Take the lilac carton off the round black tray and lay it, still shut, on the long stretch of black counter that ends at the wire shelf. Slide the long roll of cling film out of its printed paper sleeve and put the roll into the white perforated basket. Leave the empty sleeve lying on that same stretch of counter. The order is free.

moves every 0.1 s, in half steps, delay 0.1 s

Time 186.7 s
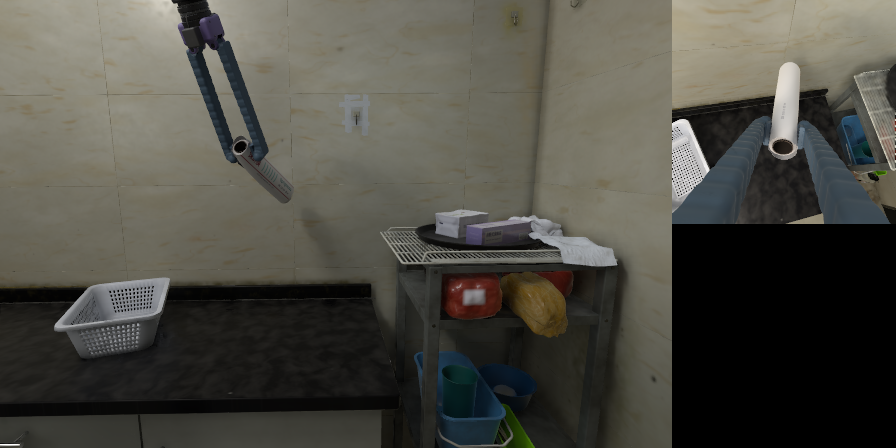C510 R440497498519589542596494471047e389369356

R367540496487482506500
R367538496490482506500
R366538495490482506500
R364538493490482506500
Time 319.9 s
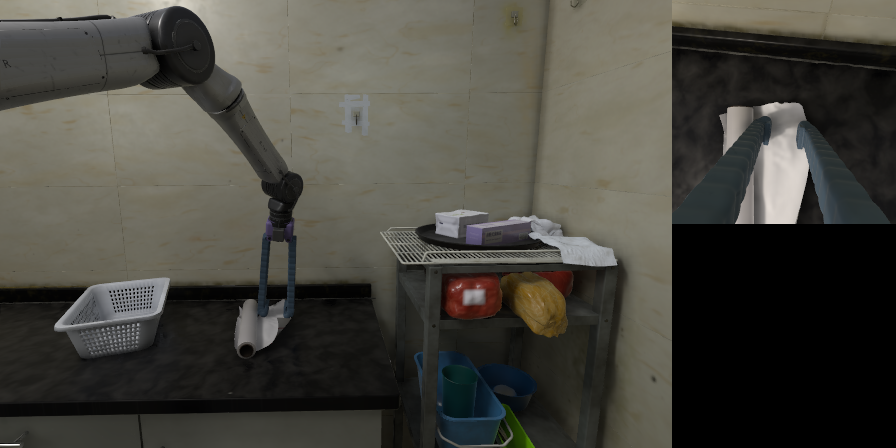C510 R453617528489596524599510503048e427452424

hold
R493518498498500501513
R487520498500500500500
hold
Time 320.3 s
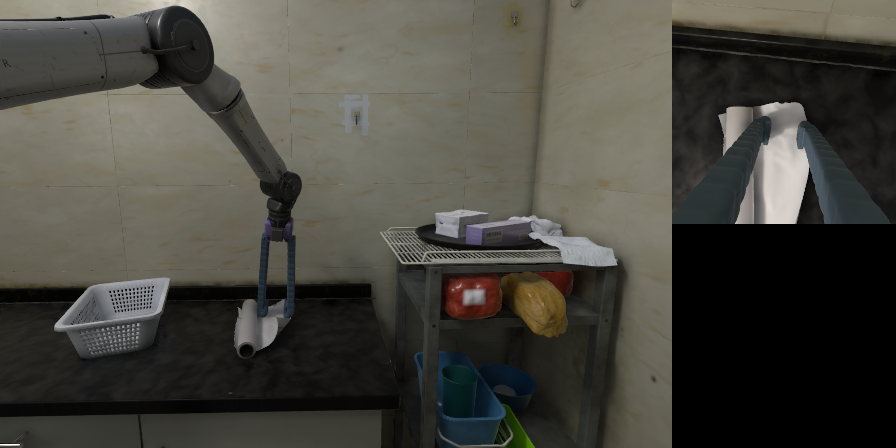C510 R452617528490597524600509503055e427452424

hold
hold
R497518497
hold
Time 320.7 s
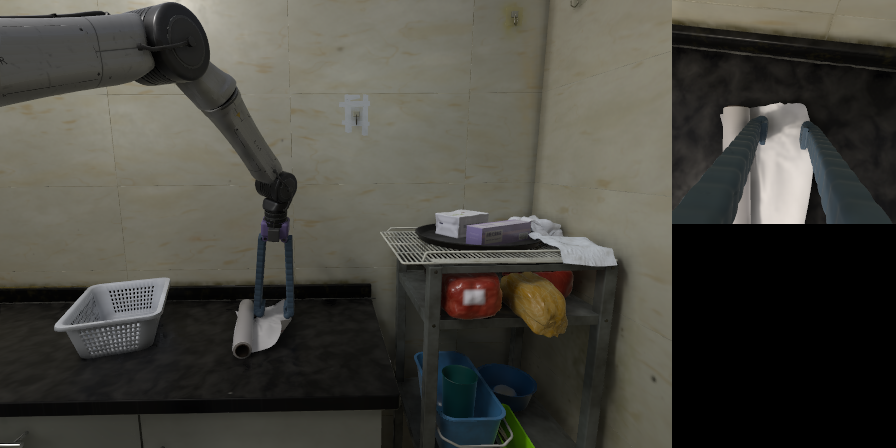C510 R452617528492597524600508503060e425450424

hold
R492520497498500504512
R488520495500500503500
hold
R497518497
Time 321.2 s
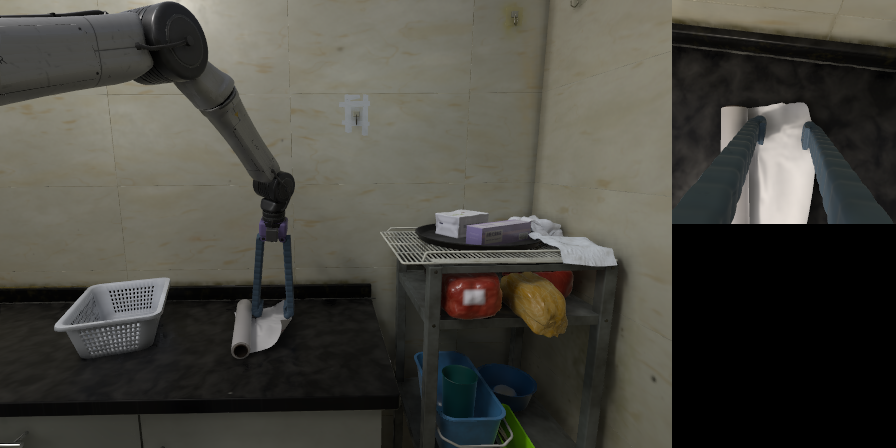C510 R450617528493597524600507504072e424450424

R497518497
hold
hold
hold
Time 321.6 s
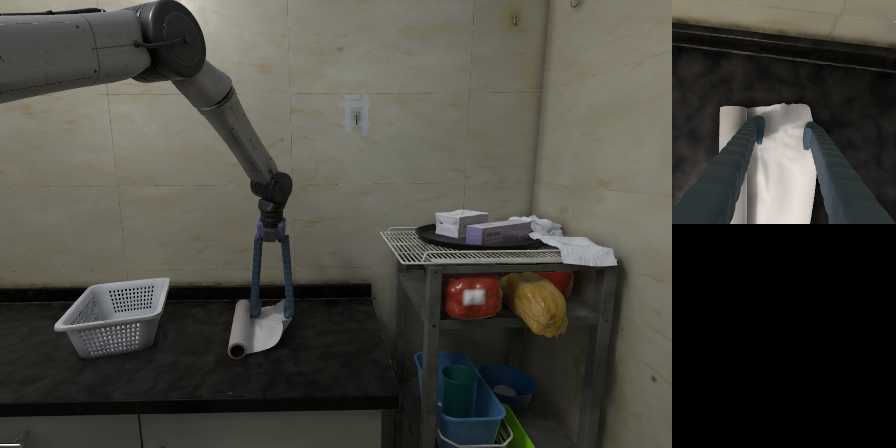C510 R450617528493597524600506504072e423449424

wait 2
R497518497498500507511
R492518497499500508500
R487518498
R492518497
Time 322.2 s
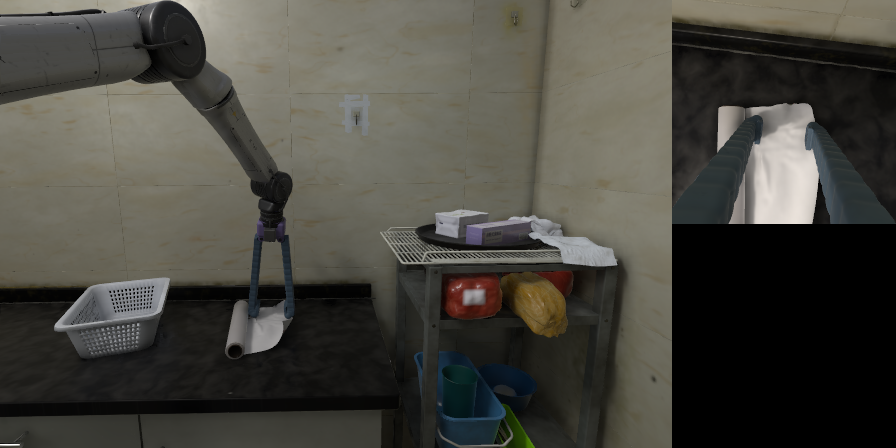C510 R450617528493597524600507504082e423449425

hold
hold
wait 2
R487520498500500506511
R483520496
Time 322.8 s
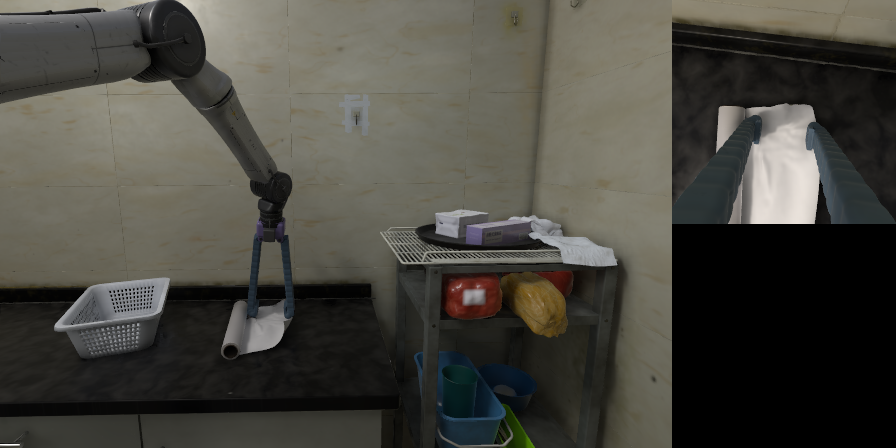C510 R449617528493597524600507504083e423449424

R483520496
hold
hold
hold
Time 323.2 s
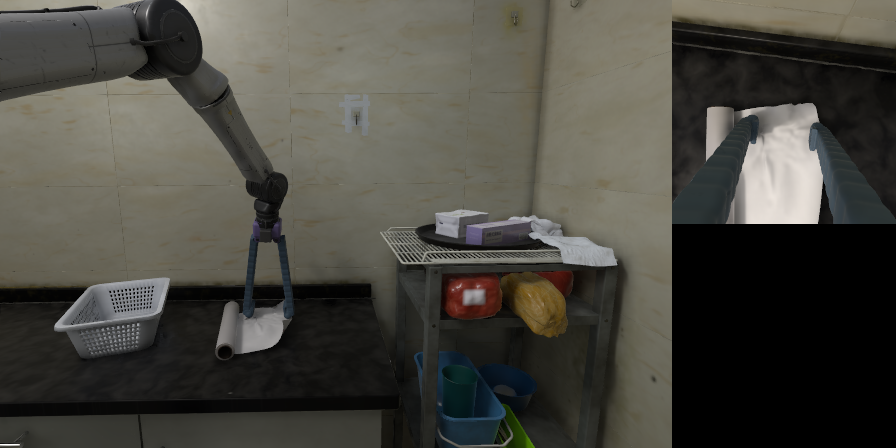C510 R448618528494597525600506504094e422448425

hold
hold
hold
hold
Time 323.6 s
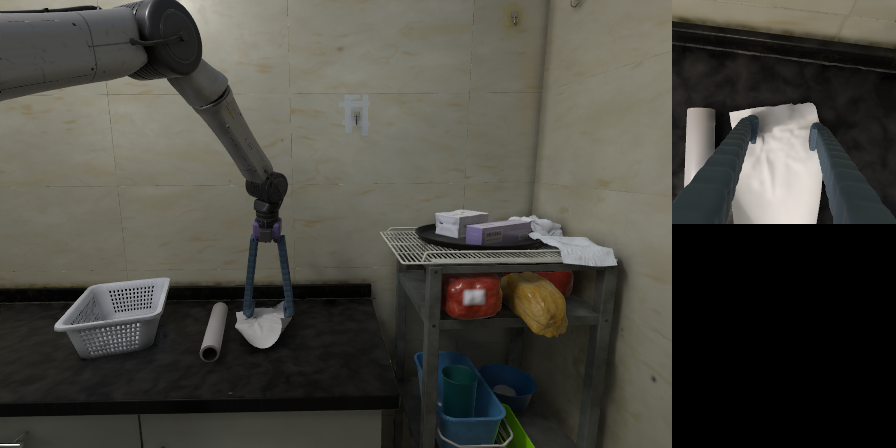C510 R448618528494597525600505504094e422448425

hold
hold
hold
hold
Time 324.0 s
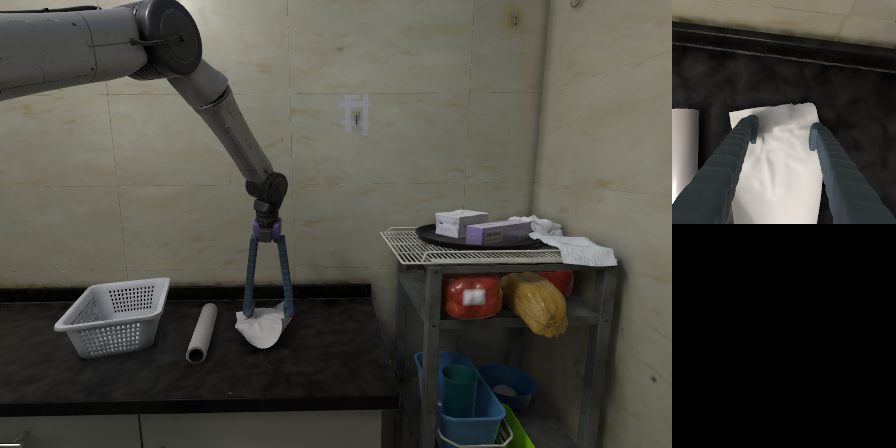C510 R448618528494597525600505504094e422448425

hold
hold
hold
hold
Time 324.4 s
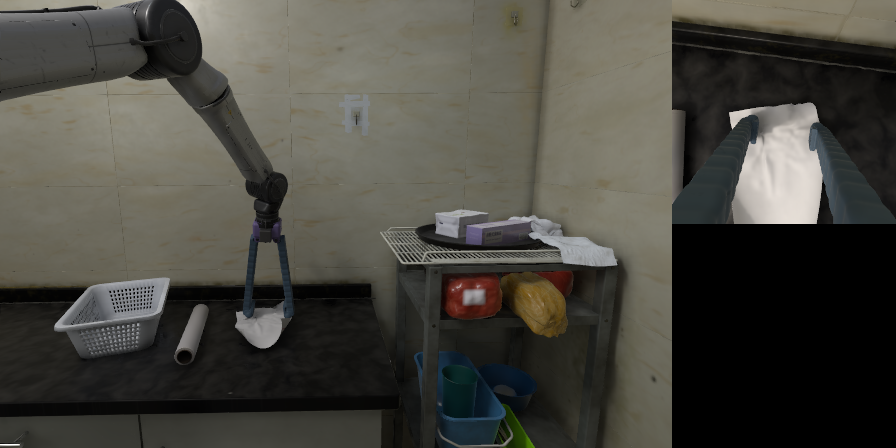C510 R448618528494597525600505504094e422448425

hold
hold
hold
hold
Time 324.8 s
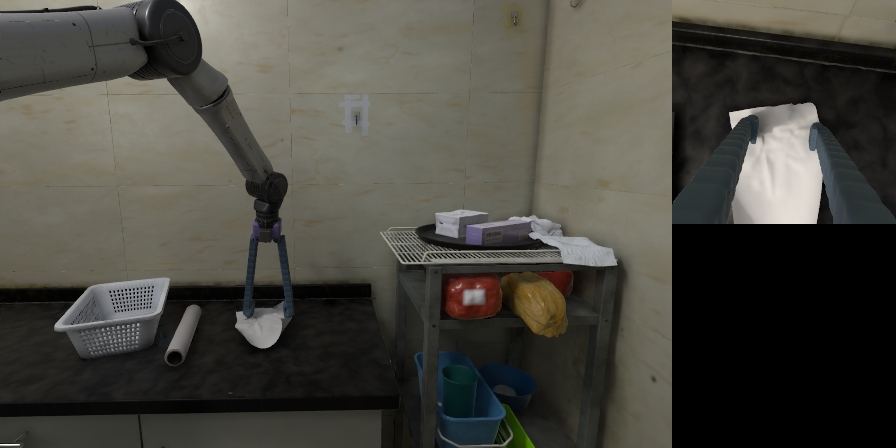C510 R448618528494597525600505504094e422448425

hold
hold
hold
hold
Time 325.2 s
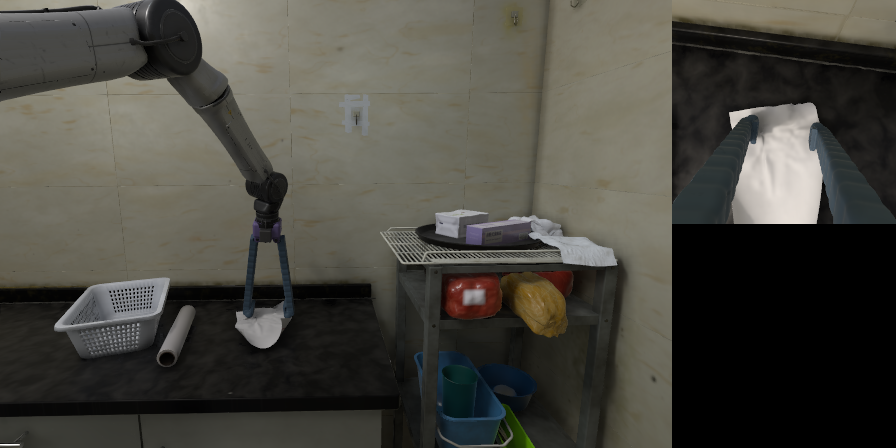C510 R448618528494597525600505504094e422448425

hold
hold
hold
hold
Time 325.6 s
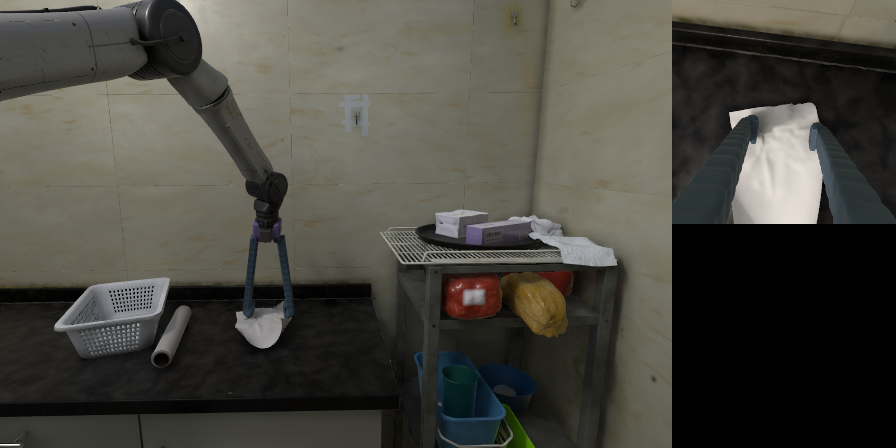C510 R448618528494597525600505504094e422448425

hold
hold
hold
hold
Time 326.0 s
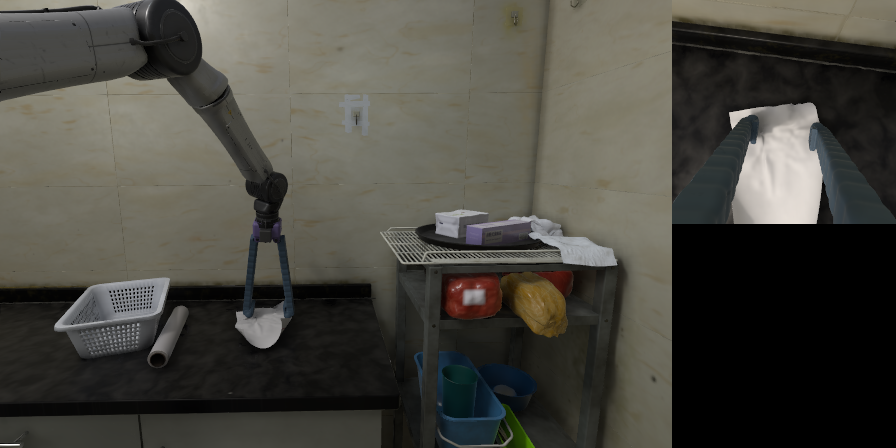C510 R448618528494597525600505504094e422448425

hold
hold
hold
R497496497
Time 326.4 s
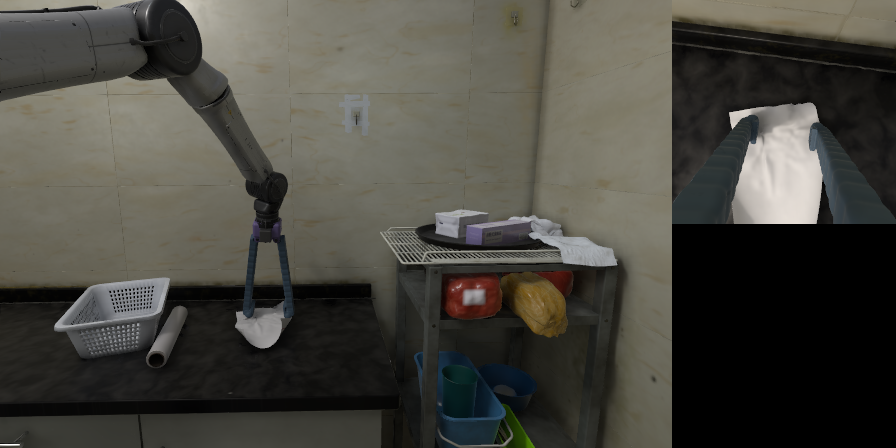C510 R448618528494597525600505504094e422448425

R497472497
R499448496
R492434488500500503500
R474438467497498500500
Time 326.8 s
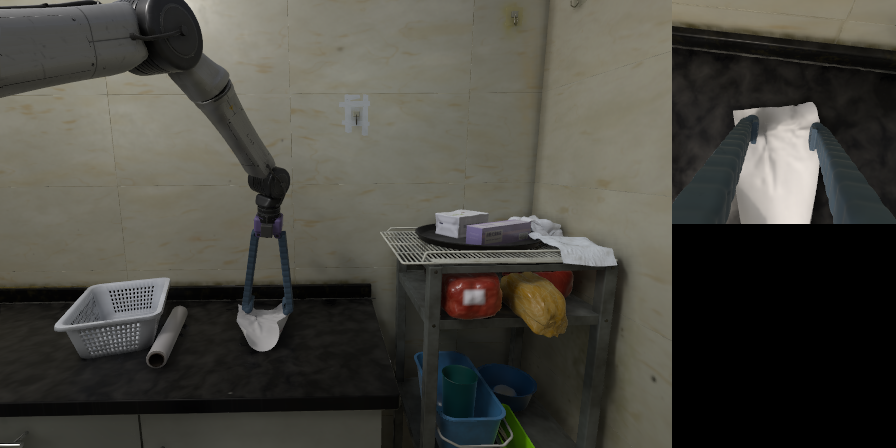C510 R447612528491597524600508504094e422445423

R453444446495494497500
R437444425495494494500
R427446413495494494500
R423450408492492494500
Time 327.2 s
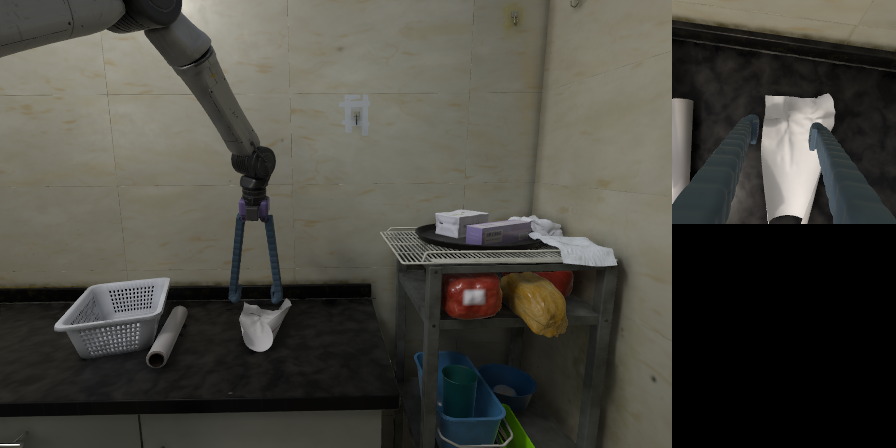C510 R438600517493597523600505506094e415427416

R423454408490492495500
R420460405492492497500
R418468402490492498500
R418478402492492499500
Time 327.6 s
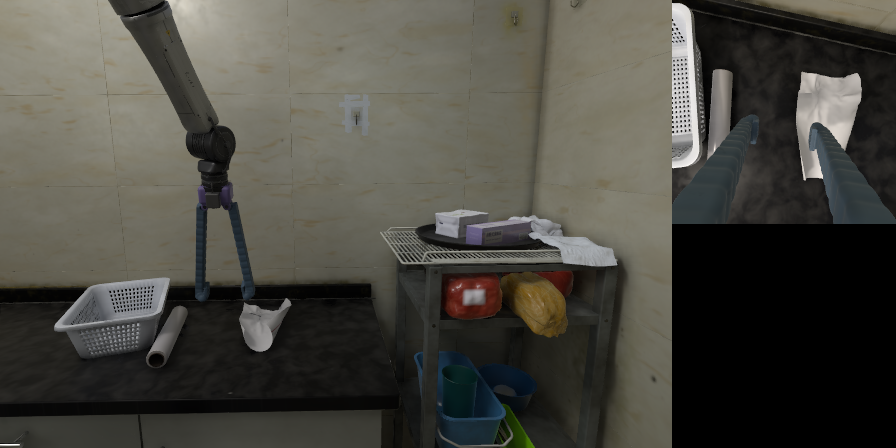C510 R421591497497598520599500511094e402407405

R416486403492492499500
R420492405493492501500
R425496411491492502500
R437498425
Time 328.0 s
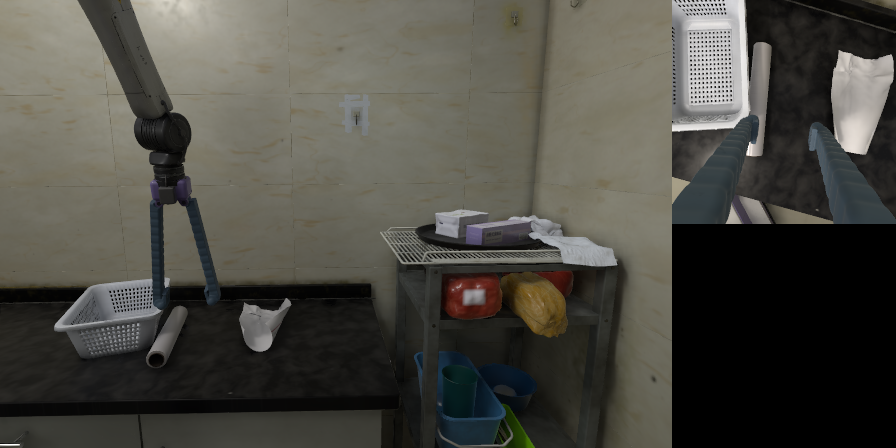C510 R403587476498598518599499517094e391395396

R447498440494496502500
R462498456496496501500
R478498472496496501500
R488498486
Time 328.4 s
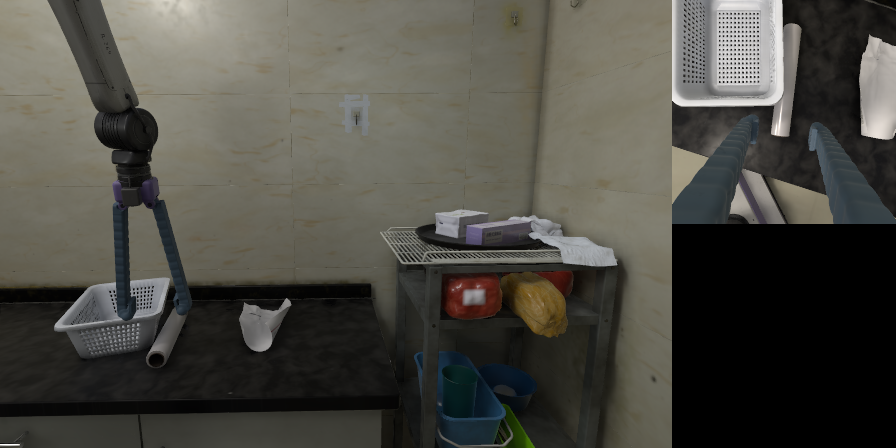C510 R392587462498599515598499520094e385390391

hold
R502498499
hold
hold
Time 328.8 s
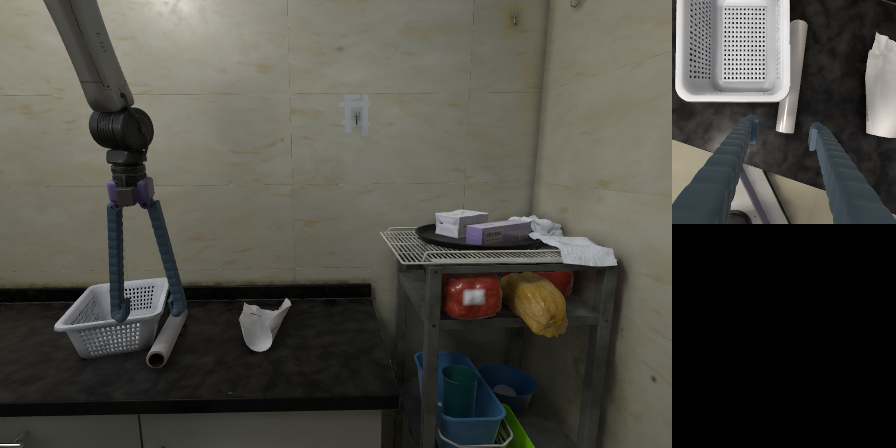C510 R390587460497599514598500521094e384390391

hold
R501522504498500501476
R504548507498502501500
R506568513
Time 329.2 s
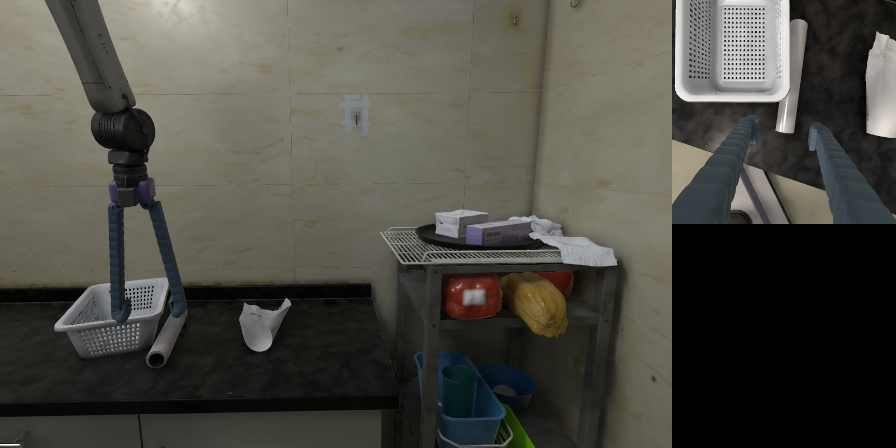C510 R390589460497599513598500521087e385391393

R505572515499502498500
R504564510
R501554510
R501546507
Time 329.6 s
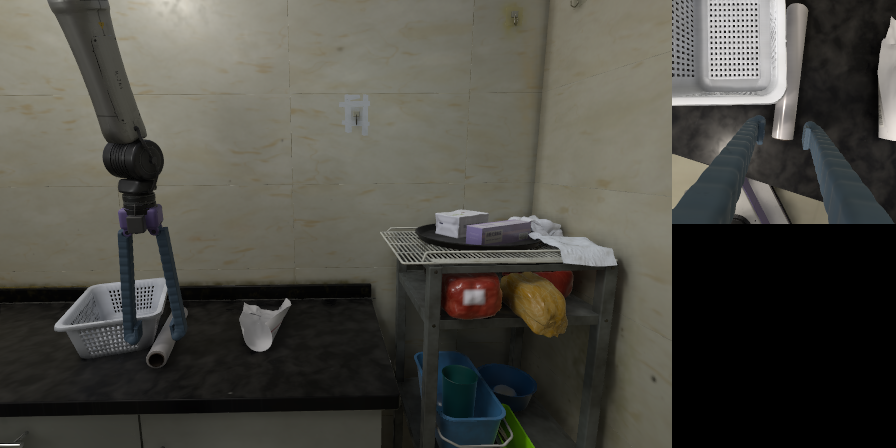C510 R391605463497599511598500520070e387402404

R501544507
R500540506
R498528504
R500514500
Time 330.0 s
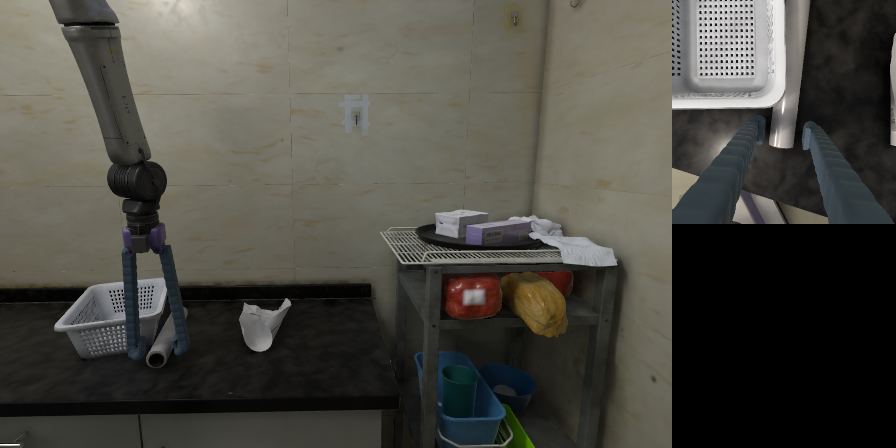C510 R391615465497599511598500520070e387410411

R500502500
hold
hold
R500498500500502500472
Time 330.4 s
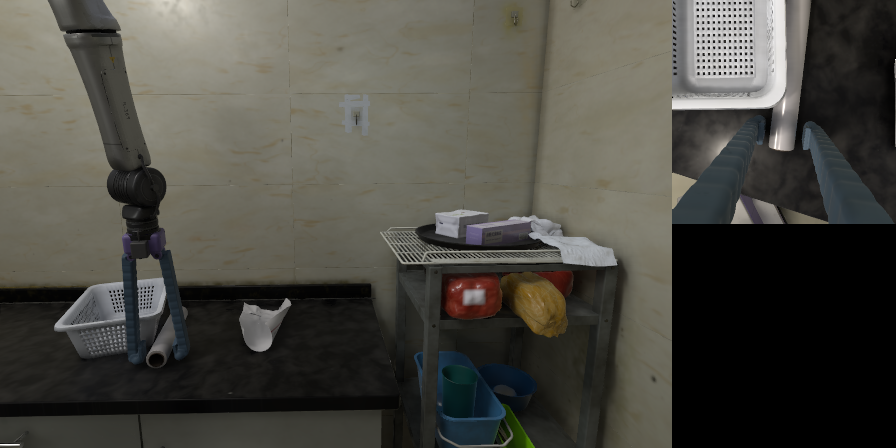C510 R391617465497599512598500520070e387411412

hold
R502498499500500500500
hold
hold
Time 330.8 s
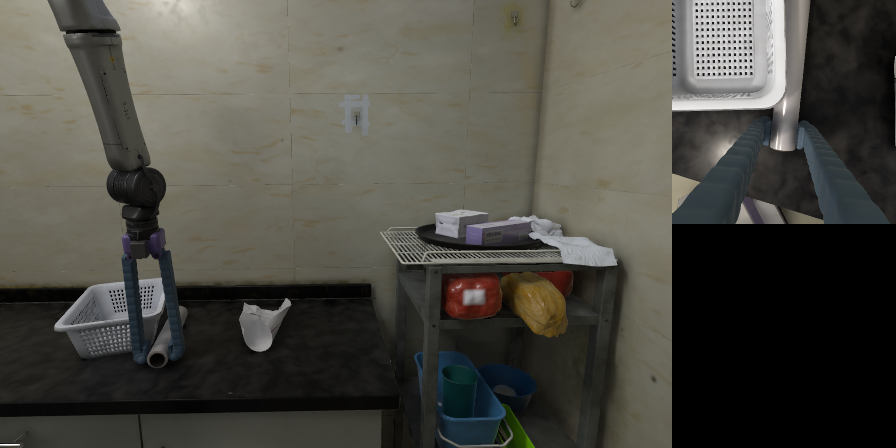C510 R391617465498599512598500519046e387412412

R500498500500500500495
hold
hold
R511494501498504501500
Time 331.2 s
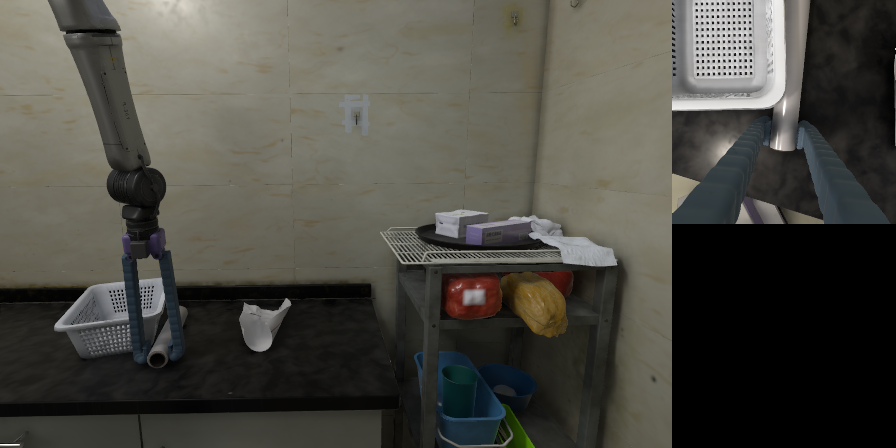C510 R391617465498599512598500519046e387412412

R521492503497510500500
R524492503497514500500
R518494503499516498504
R513494499499516498500
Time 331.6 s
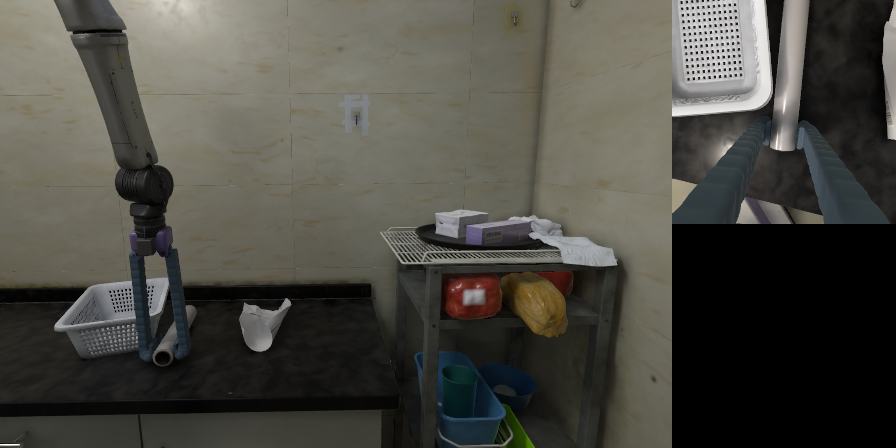C510 R395616466498599510599501512046e389412412

R513496499499514498500
R511496501499514498500
R513498502497516500500
R511496501497516500500
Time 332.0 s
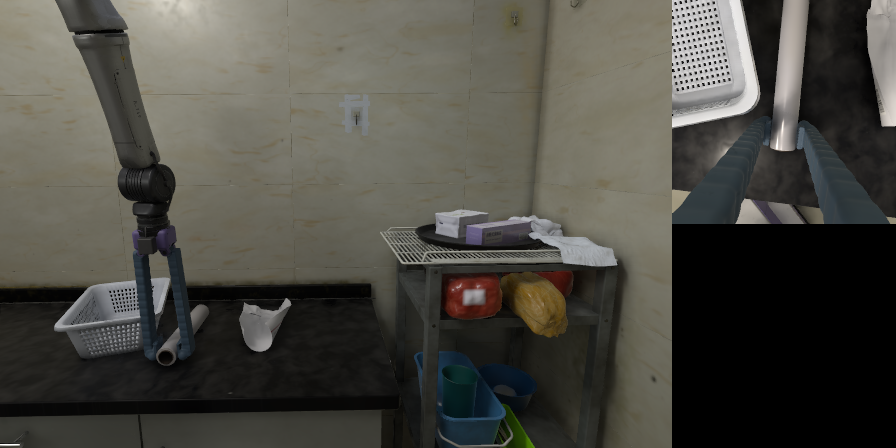C510 R397616466500600509600500500046e389412412

R513498499498514501500
R513498499500514500500
R513500499500514500500
R511502501500512500500
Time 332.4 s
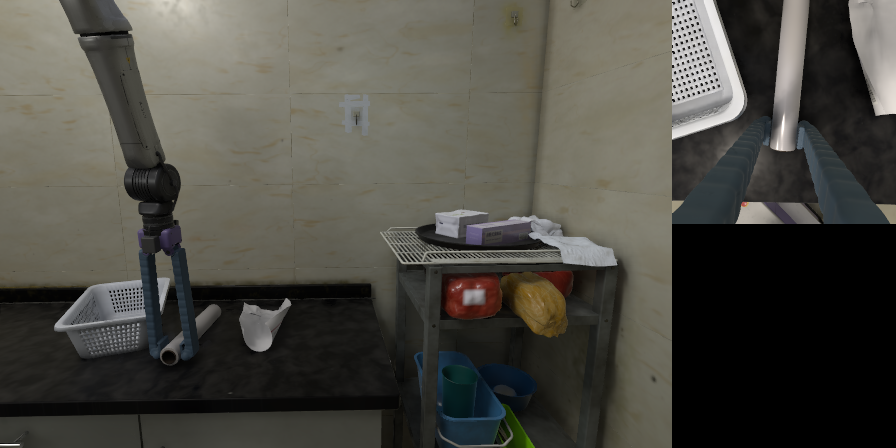C510 R400616466500600507599500488046e391413413

R511502501500508500500
R508500501
R503498500502502499500
hold
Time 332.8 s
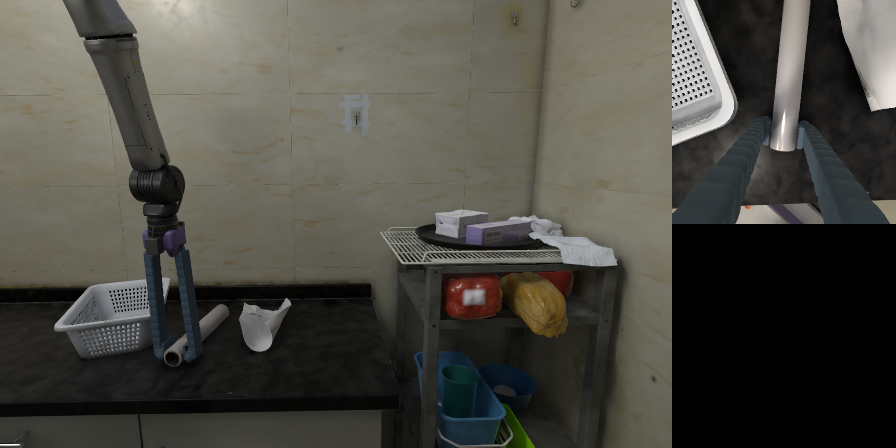C510 R402617467501600507599501484046e392414413

hold
R500498500500500500515
hold
hold
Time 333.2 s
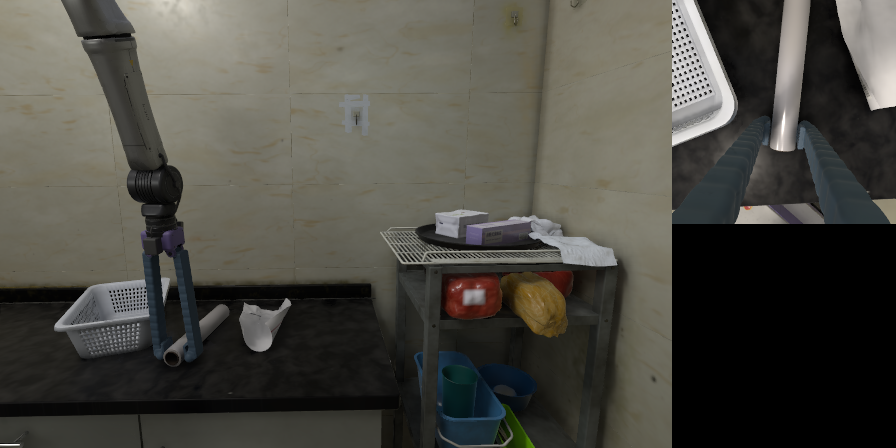C510 R402617467501600507599500484059e392414413

hold
R501496502
R504496523498498501500
R508498546
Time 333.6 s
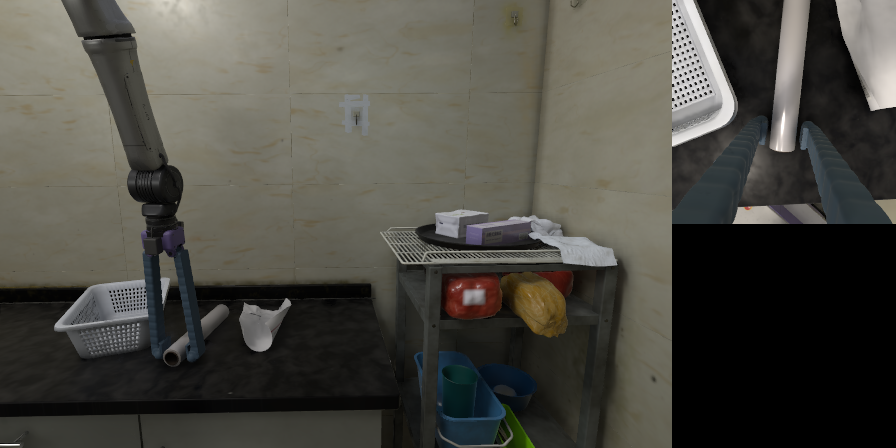C510 R402617467501600507599500484061e392414413

R511500567497500500500
R512498577497500500500
R512496577
R512498572500500500500
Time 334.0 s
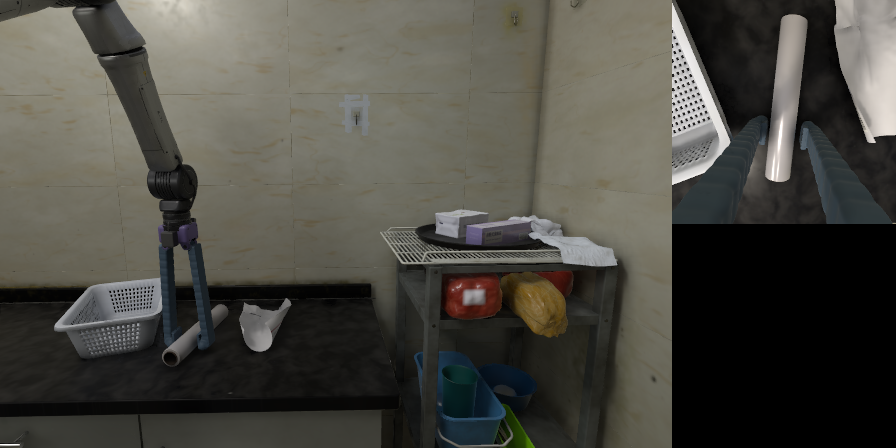C510 R404617482501600504599500485061e392420418

R508498554
R506498537501498502500
R504496517
R503496503503500500500
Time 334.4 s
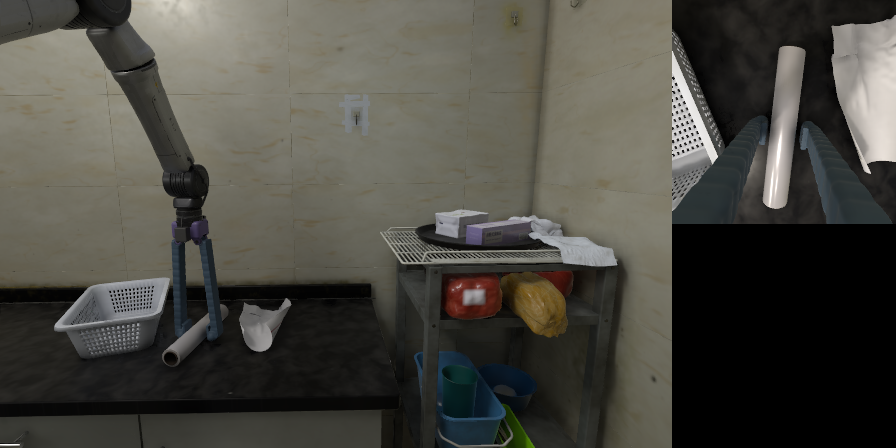C510 R406617493500600502599500485061e393427423

hold
hold
R502498499500500500482
hold
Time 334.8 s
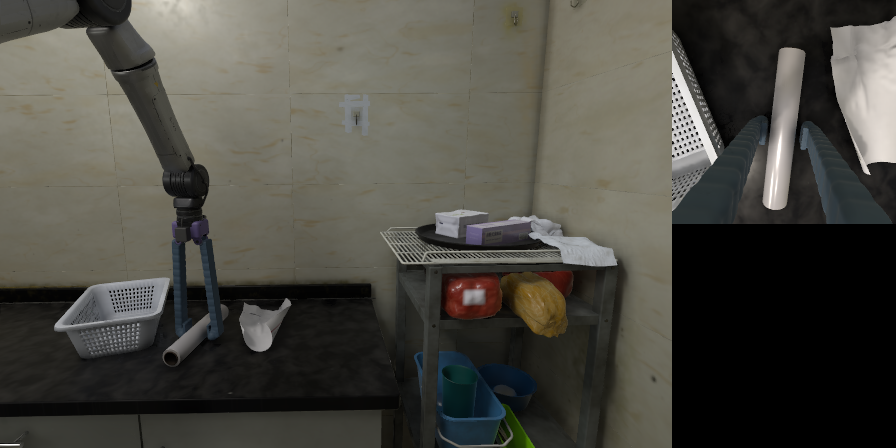C510 R406617493500600503599500485061e393427422

hold
hold
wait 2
R500476500
R500450500
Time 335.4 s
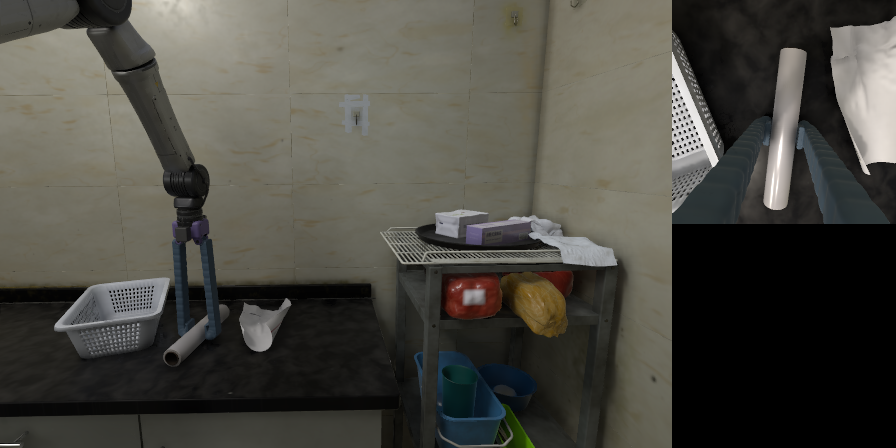C510 R406617493500600503599500485046e393427422

R502418499
R502398499
R499384498
R491380502
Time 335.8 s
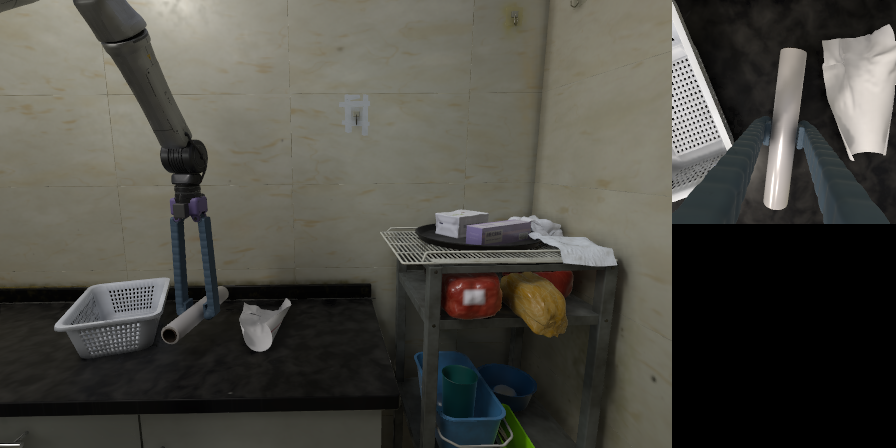C510 R406595493500600504599500485046e391413413

R466392506
R434412512
R404448517
R388480521
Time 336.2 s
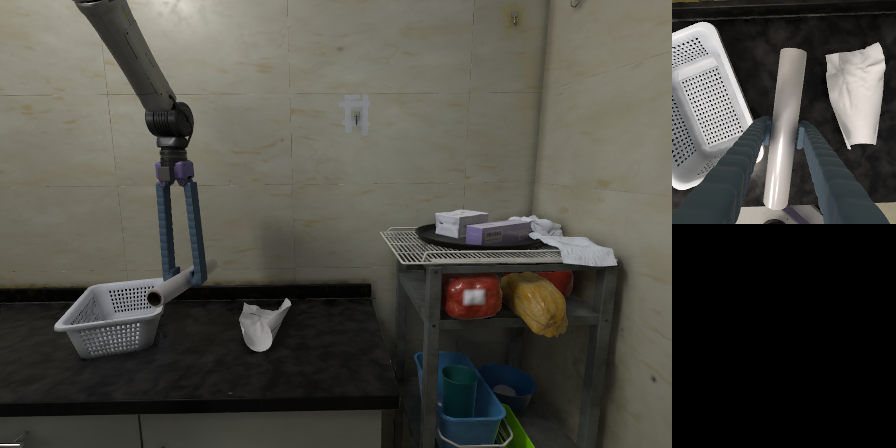C510 R395578495500600504599500485046e386405407

R382496523500502500500
R381498521
R385498520
R391500521
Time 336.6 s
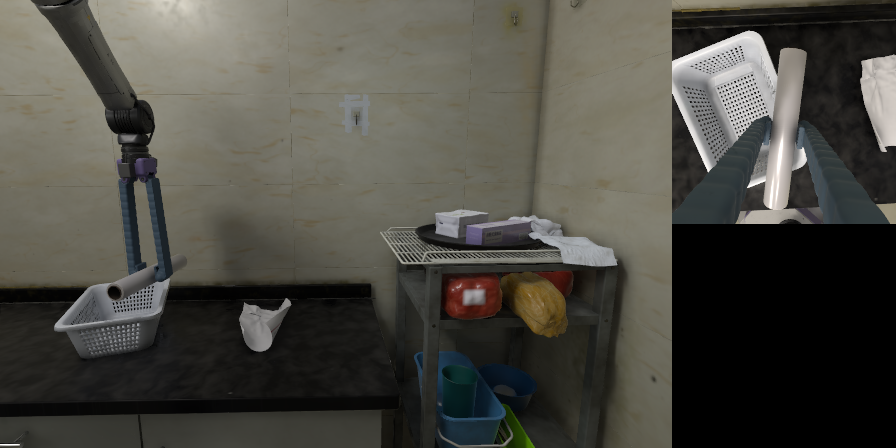C510 R370577500502600503599499484046e371406409

R407508518
R425522512
R451538508
R471546504
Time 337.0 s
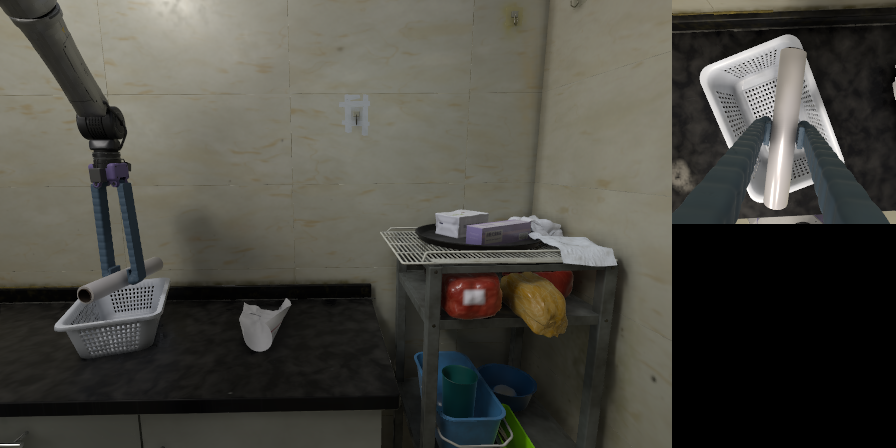C510 R350583504502600503599499484046e358413414

R490540501
R500528500
R502510499
R500500497
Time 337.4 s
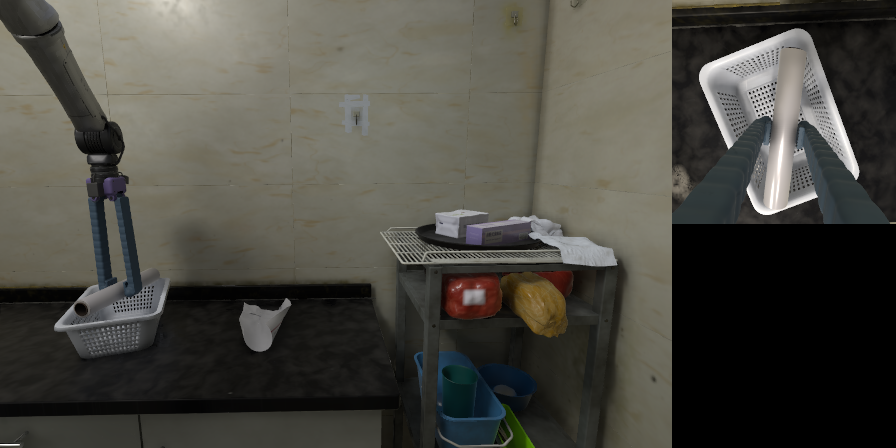C510 R348590504501600503599500484046e357416416

hold
R502496499
hold
hold
R498516501
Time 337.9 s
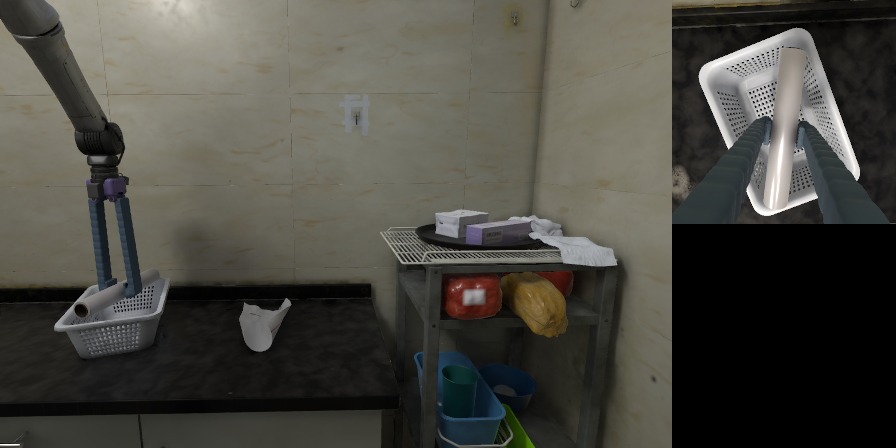C510 R348590504501600503599500484046e357416416

R497540503
R497558503
R497560503
R497558500503498500500
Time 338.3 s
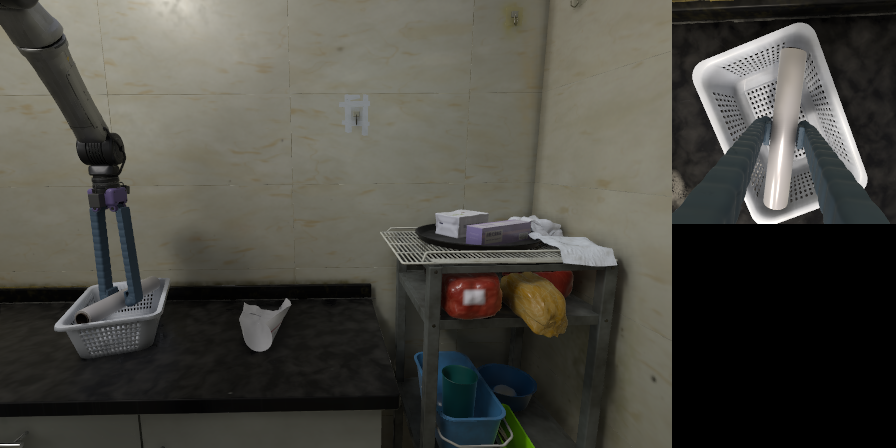C510 R347598504501600503599500484046e356421420

R499552498
R500538497
R501526502500500500500
R502522499
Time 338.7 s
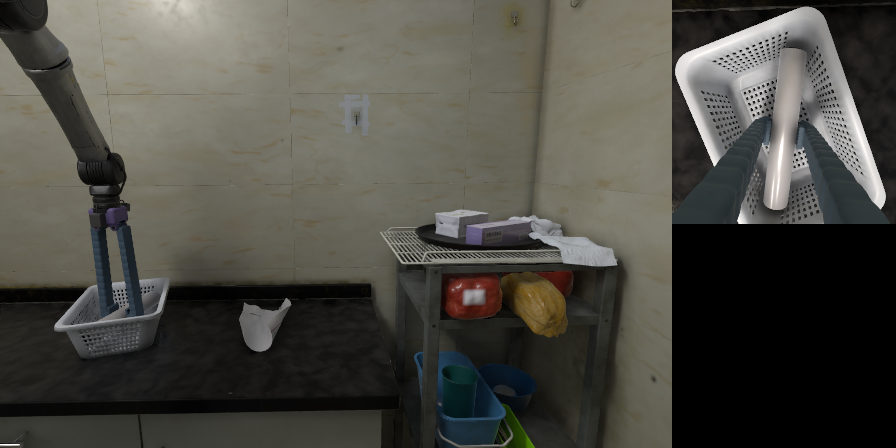C510 R347611505501600504599500485046e356429425

R502518499
hold
R502510499
hold
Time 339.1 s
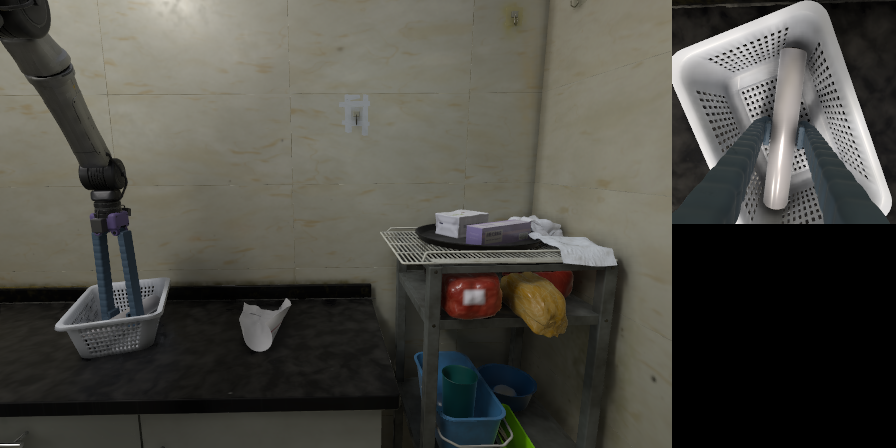C510 R347613505501600503599500485046e355431425

hold
R500498500
hold
hold
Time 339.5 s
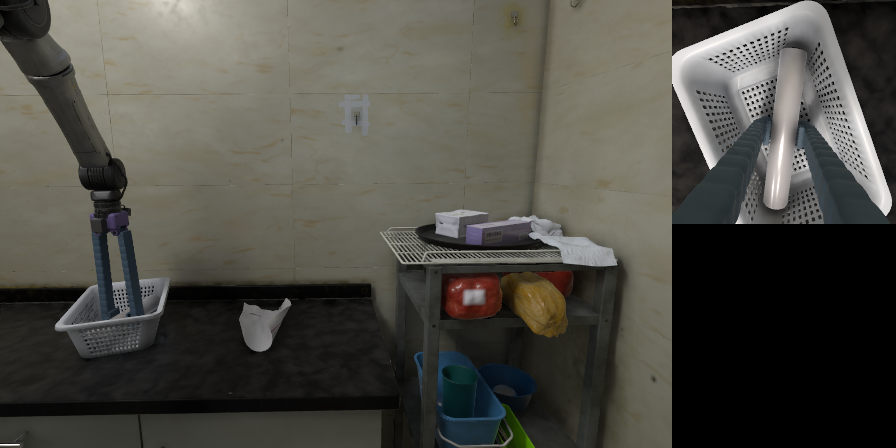C510 R347613505501600503599500485046e355430425

hold
R502496499
hold
hold
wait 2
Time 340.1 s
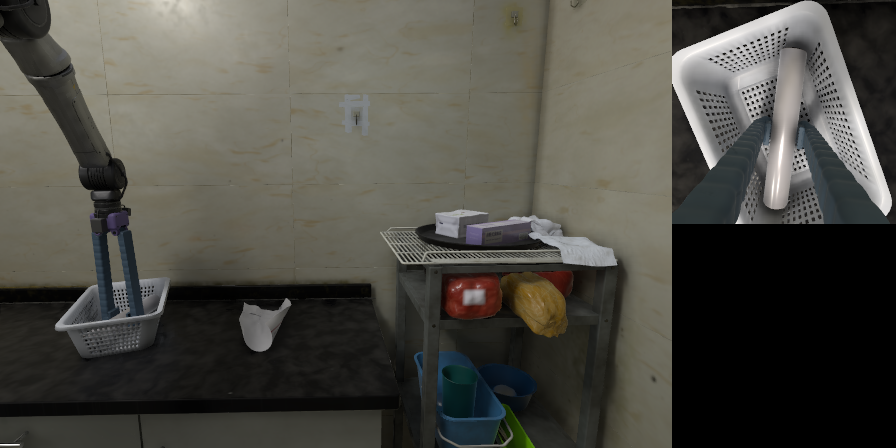C510 R347613505501600503599500485046e355430425

R500498500500500500512
hold
R502498499
hold
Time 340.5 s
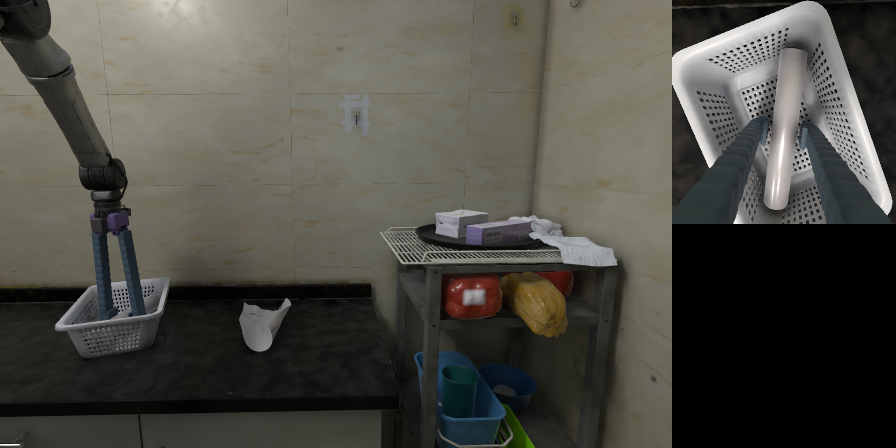C510 R347613505501600503599500485058e355431425

R502486499
R500470497
R502440496
R502408496
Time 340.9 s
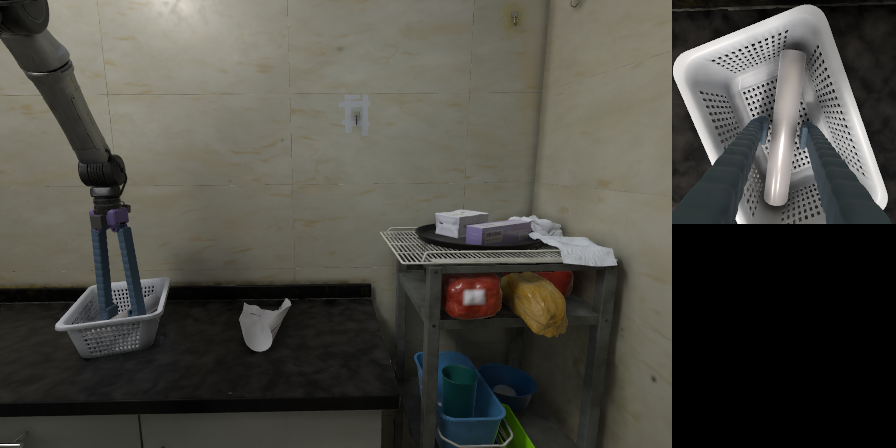C510 R347609505501600503599500485058e355429424

R506384498503500500500
R513374497506498500500
R533376492506500500500
R560390487504502499500
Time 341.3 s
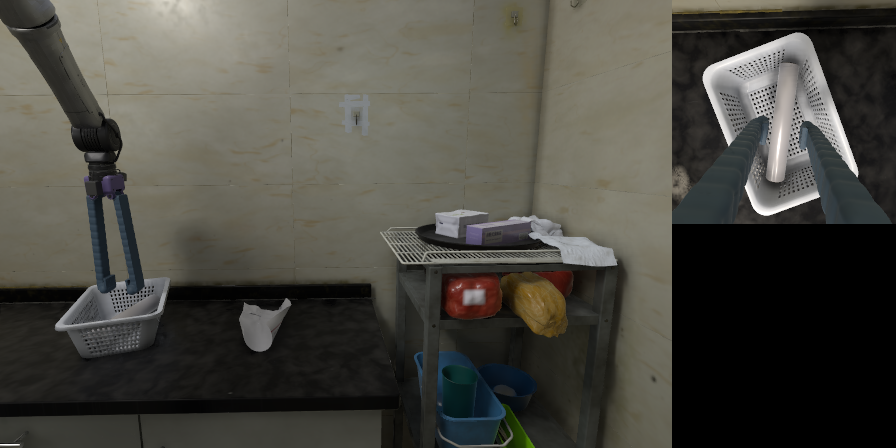C510 R350581504500600508599501486058e359409411

R586408483506502498500
R603424482509504498500
R614434478510504496500
R616440478510504496500
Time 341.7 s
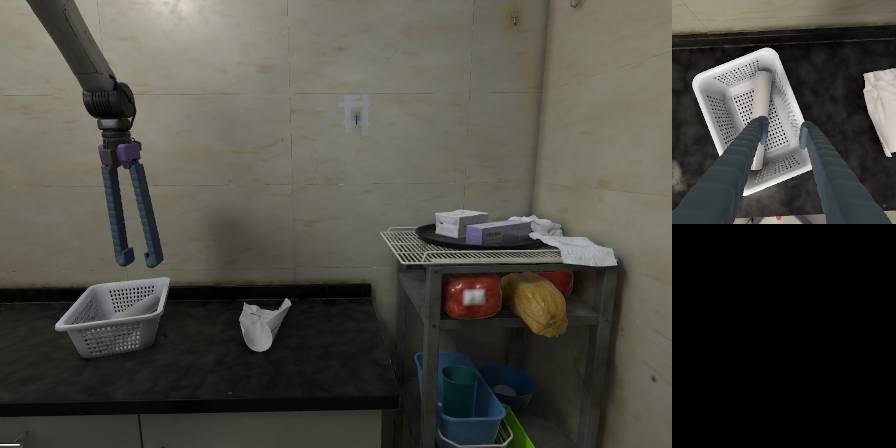C510 R371564500501599515599501483058e370394397

R614440478512504495500
R615440477512504495500
R615440477513506494500
R614442478513506494500
